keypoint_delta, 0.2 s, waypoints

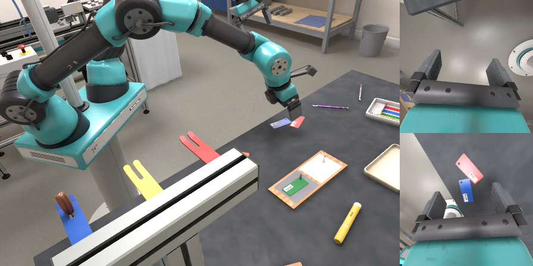R 223 539 783, 30 94 15, 36 3 -93, 94. L 172 377 1080, 39 89 -23, -90 32 -30, 94. Camera 610, -7 62 78, 99 11 0

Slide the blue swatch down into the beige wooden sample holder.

R503502505497503495500499496 L500500500
